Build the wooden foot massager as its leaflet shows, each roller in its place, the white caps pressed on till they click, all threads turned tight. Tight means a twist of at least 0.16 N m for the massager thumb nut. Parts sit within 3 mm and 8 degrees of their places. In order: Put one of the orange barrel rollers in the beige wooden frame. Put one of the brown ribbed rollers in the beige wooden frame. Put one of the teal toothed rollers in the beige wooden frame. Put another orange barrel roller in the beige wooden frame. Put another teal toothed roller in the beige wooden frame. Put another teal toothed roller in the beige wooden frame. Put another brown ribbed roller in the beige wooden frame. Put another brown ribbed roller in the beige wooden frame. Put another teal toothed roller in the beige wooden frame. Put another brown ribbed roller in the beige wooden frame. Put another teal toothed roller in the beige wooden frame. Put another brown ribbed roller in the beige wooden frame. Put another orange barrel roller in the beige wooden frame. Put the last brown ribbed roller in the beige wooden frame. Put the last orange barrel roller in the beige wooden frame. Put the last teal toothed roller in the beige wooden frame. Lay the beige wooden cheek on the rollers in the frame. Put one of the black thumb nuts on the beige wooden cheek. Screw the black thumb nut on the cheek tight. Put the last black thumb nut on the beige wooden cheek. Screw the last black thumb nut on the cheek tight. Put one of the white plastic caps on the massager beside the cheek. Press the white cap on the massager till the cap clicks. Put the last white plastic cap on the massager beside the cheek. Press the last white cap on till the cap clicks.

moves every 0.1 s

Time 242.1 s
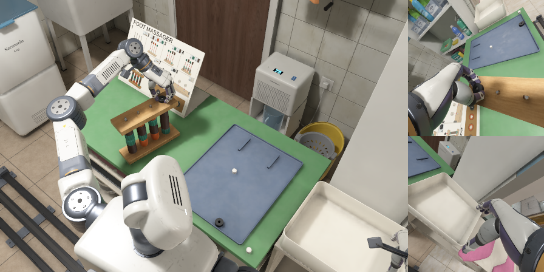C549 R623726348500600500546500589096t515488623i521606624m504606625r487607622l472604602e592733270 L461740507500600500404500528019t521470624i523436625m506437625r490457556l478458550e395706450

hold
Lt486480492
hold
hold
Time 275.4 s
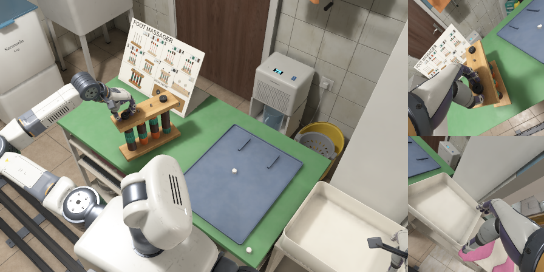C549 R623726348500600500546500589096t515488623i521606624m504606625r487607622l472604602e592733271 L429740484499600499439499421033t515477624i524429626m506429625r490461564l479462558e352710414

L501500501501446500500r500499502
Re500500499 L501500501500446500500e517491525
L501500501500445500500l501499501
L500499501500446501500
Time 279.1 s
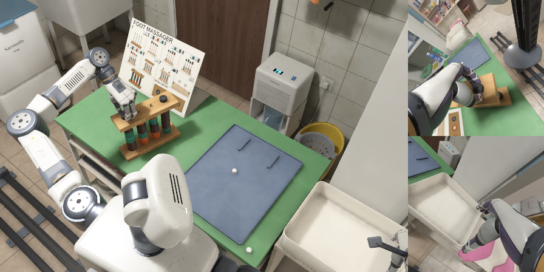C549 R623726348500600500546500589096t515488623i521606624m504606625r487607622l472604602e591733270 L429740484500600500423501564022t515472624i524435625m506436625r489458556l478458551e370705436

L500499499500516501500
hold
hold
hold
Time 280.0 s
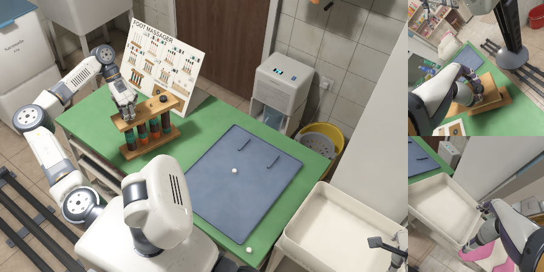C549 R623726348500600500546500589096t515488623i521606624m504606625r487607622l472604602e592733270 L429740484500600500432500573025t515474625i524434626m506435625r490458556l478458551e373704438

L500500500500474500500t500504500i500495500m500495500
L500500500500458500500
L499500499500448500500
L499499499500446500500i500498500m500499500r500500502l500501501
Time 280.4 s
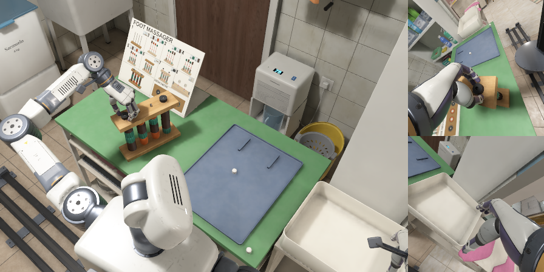C549 R623726348500600500546500589096t515488623i521606624m504606625r487607622l472604602e592733270 L429740484499600499404499527032t515477625i524430626m506430625r490458556l478458551e364706430

L500499500501446500500m500499500r500501504l500501503
L501499500501445500500r500503504l501502506
L501500500501446500500m500499500r500501506l501501504
L500500500501446499500
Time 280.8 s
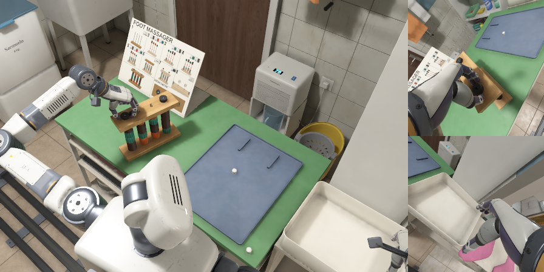C549 R623726348500600500546500589096t515488623i521606624m504606625r487607622l472604602e592733270 L429740484499600499410498455034t515478625i524429626m506429625r490460562l478460556e354709418

L500500500501446499500l500500502
L501499500501446500500r500500502
L501499500501446500500r500500502
L501499501501445500500r500500502l500500502
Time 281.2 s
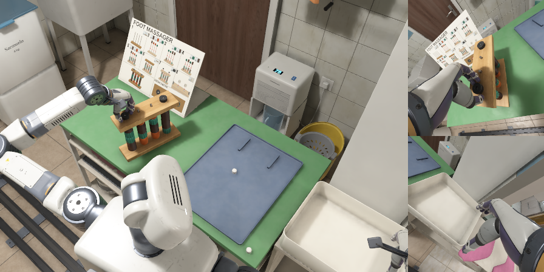C549 R623726348500600500546500589096t515488623i521606624m504606625r487607622l472604602e592733270 L429740484500600500462500407034t515478625i524429626m506429625r490460565l478460557e352710415

L501500501500445500500e517492524
L501500500500446501500r500500501
L500500500500446501500e530485535
L500501500500448501500l501501501
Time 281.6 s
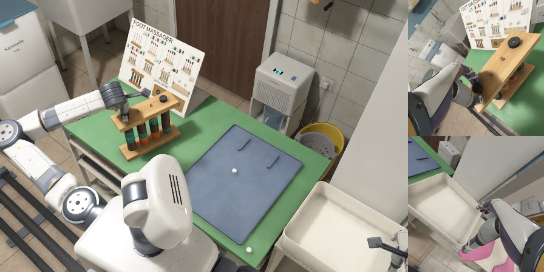C549 R623726348500600500546500589096t515488623i521606624m504606625r487607622l472604602e591733270 L429740484501600500533500406034t515478625i524429626m506429625r490460566l478460559e360706425

L500499501500457501500
L500500500499471501500
L499501499499485501500
L499500499
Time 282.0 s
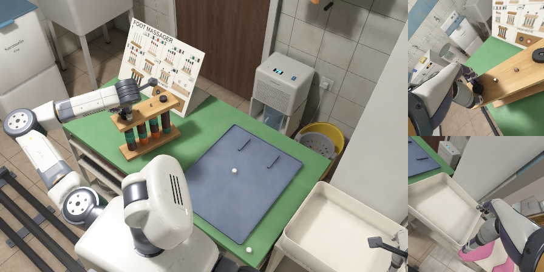C549 R623726348500600500546500589096t515488623i521606624m504606625r487607622l472604602e592733271 L429740484500600500564500423034t515478625i524429626m506429625r490460566l479461560e368703433

hold
hold
hold
L500500501t500494500i500506500m500505500
L500500501500501500500
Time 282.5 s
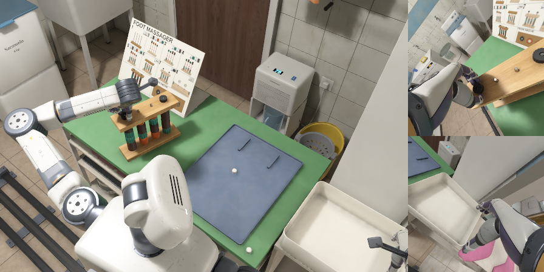C549 R623726348500600500546500589096t515488623i521606624m504606625r487607622l472604602e592733270 L429740484500600500564500423029t515475625i524431626m506431625r490460566l479461560e368703434

Lt500494500i500506500m500505500
L500501500500502500500t500495500i500507500m500505500
Lt500497499i500503499m500501499
L500501500500503500500t501492498i499504499m500503499r500500498l500500498
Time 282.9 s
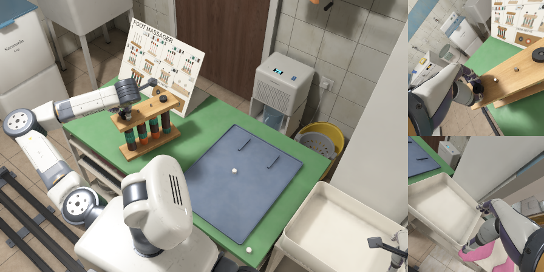C549 R623726348500600500546500589096t515488623i521606624m504606625r487607622l472604602e592733271 L429740484500600500562500422024t515473625i524435626m506434625r490460566l479461560e368703433

L501501500500506500500t501488497i499506498m500504498r500500497l501500497
L500500500500513500500t501488497
L500500500499530500500t501488497i499508498m500506498r500500497l501499497
L500500500499546500500r500500497
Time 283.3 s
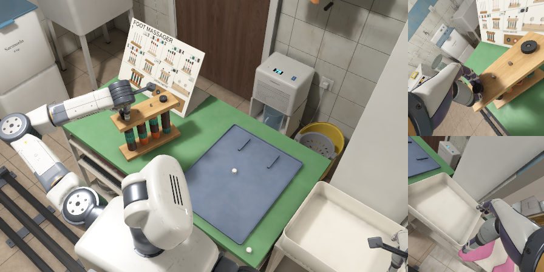C549 R623726348500600500546500589096t515488623i521606624m504606625r487607622l472604602e592733270 L429740484499600499539499408022t515472624i524435626m506434625r490460562l479460556e364705430

L500500500500556499500l500500498
L500500500500558499500r500500497l500500498
L500500500500558499500
L501500500500557499500r500499497l500499498
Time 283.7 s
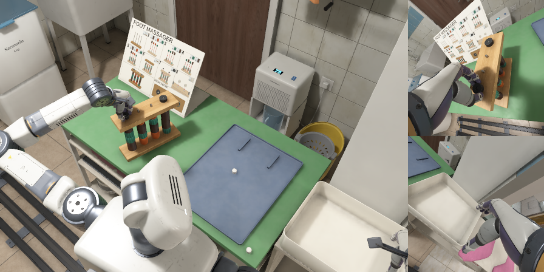C549 R623726348500600500546500589096t515488623i521606624m504606625r487607622l472604602e592733271 L429740484499600499464498407022t515472625i524435626m506435625r490460559l479460554e354709417

L501500500500556499500
L500500500500554499500
L500500501500555499500i499506498r500499498l500499498
L501501500500555499500
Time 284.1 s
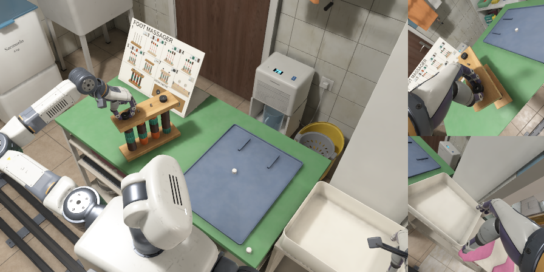C549 R623726348500600500546500589096t515488623i521606624m504606625r487607622l472604602e592733271 L429740484499600499411499455022t516472625i524436626m506435625r490459557l478459552e353710416

Re500499500 L501500500500557499500e518491525
L500500500500558500500t499487497m500504499r500498499
L500500500500559500500
L501501500500558500500
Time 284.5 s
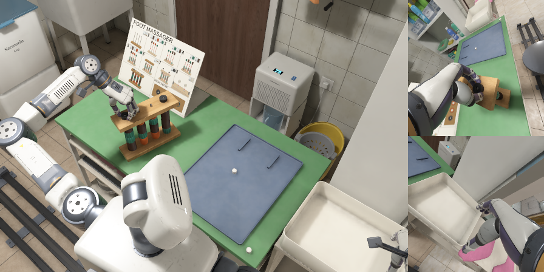C549 R623726348500600500546500589096t515488623i521606624m504606625r487607622l472604602e592733270 L428740484500600500405500530022t516472625i524435625m506435625r490457556l478459551e361706427

L501500500499550500500
L501500500499537500500
L501500500499521501500
L500500499500510501500
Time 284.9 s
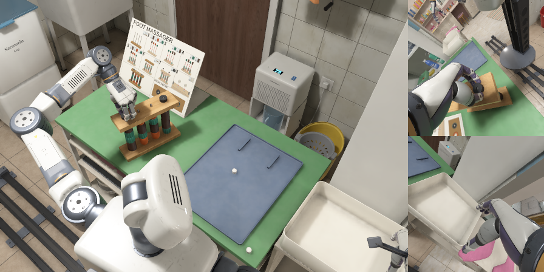C549 R623726348500600500546500589096t515488623i521606624m504606625r487607622l472604602e592733270 L429740484501600499427501568022t516472625i524435625m506435625r490457556l478459551e371705436

hold
hold
L501500500t499488497
L501500500500501501500t499494498i499503499m500502499
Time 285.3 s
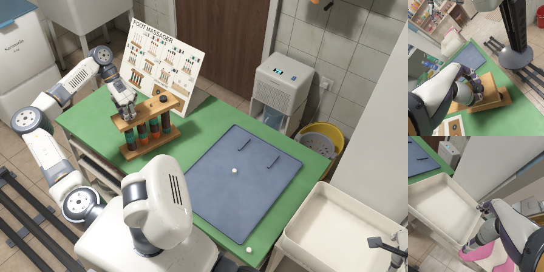C549 R623726348500600500546500589096t515488623i521606624m504606625r487607622l472604602e592733270 L429740484500600500428500569022t516472625i524435625m506435625r490457556l478459551e372705437

Lt500501500i500499500m500499500
L501500500500497500500t500502500i500498500m500497500e498496498
L500500500500490500500t500504500i500496500m500495500
L500500500500472500500t499505500i500494500m500494500r500502502l500501501
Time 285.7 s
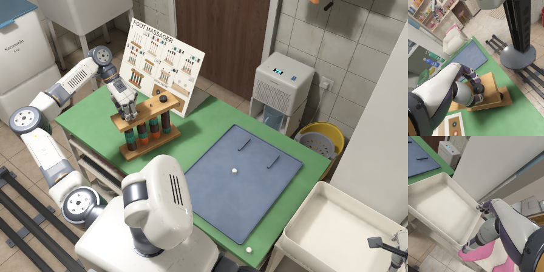C549 R623726348500600500546500589096t515488623i521606624m504606625r487607622l472604602e592733270 L429740484500600500422500563029t516476625i524432625m506431625r490457556l478459551e371704436

L500501499500454501500m500497500r500501504l500501503
L499500499500442500500t499502500i499498500r500503505l501503504
L499499499501440500500m501500500r500501506l501501506
L500499500501441500500t500499500l500500504
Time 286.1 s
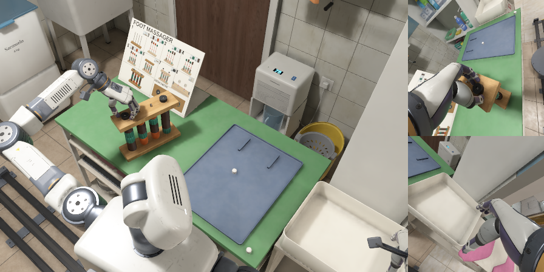C549 R623726348500600500546500589096t515488623i521606624m504606625r487607622l472604602e592733270 L429740484499600499400499493034t515478625i524429626m506429625r490460562l479461556e359707424

L501500500501442500500r500500504l500500503
L501500501501443499500l500500502
L500500500501445499500r500500502
L500499500501446500500l500500501
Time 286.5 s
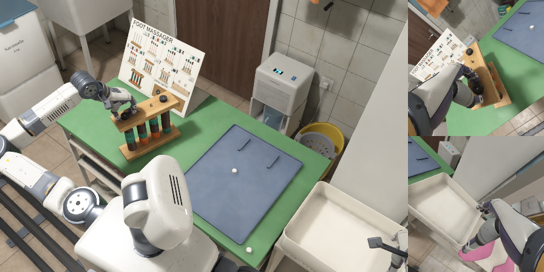C549 R623726348500600500546500589096t515488623i521606624m504606625r487607622l472604602e592733270 L429740484499600499432499426034t515478625i523429626m507429625r491460565l478461559e352710414

L501499500501446500500
L501500501500444500500
L501500501500442500500e519490526
L500500500500441501500
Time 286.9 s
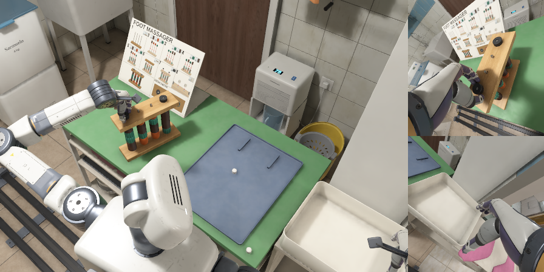C549 R623726348500600500546500589096t515488623i521606624m504606625r487607622l472604602e592733270 L429740484501600499501499400034t515478625i523429626m507429625r490460566l478461559e355709419

L500500500500440501500e534483539
L500501500500447501500
L500499501500461502500
L500500500499477502500
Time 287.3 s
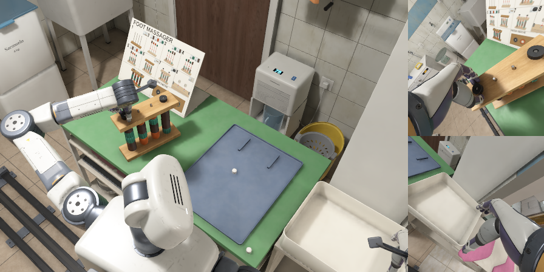C549 R623726348500600500546500589096t515488623i521606624m504606625r487607622l472604602e592733270 L429740484500600500560500420033t515478625i523429626m507429625r490460566l478461559e366704432

hold
hold
hold
L500500500500500500500
hold
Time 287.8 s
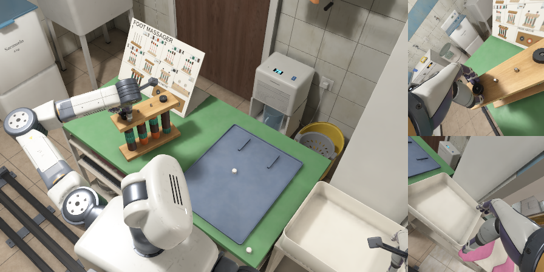C549 R623726348500600500546500589096t515488623i521606624m504606625r487607622l472604602e592733270 L429740484500600500564500423033t515478625i523429626m507429625r490460566l478461559e369703434

Lt500494500i500505500m500505500
hold
L500500499500501500500t500494500i500506500m500505500
Lt500494500i500506500
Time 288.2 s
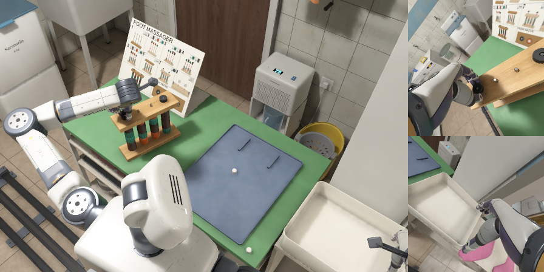C549 R623726348500600500546500589096t515488623i521606624m504606625r487607622l472604602e591733270 L429740484500600500564500423024t515473625i524434626m507433626r490460566l478461559e368703434

L500500500500501500500t500499500i500503500m499500500
L500500500500502500500t500495498i500502499m500503499
L500500500500503500500t500491497i499504498m500505498r500500498l501500498
L500500500500507500500t500489497m500506498r500500497
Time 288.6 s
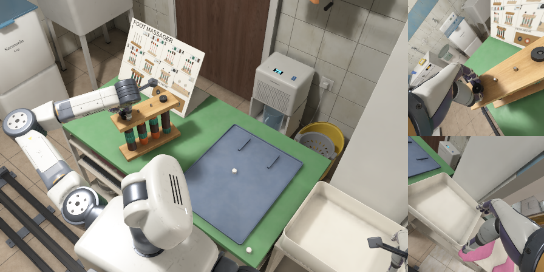C549 R623726348500600500546500589096t515488623i521606624m504606625r487607622l472604602e591733270 L429740484500600500561500421022t516472624i524435625m507433625r491460565l479461558e368703433

L500500500500513500500l501499497
L500500500500529500500i500505499r500500497
L500500500500544500500t500489497r500500497l501500498
L500500500500554500500l500500498
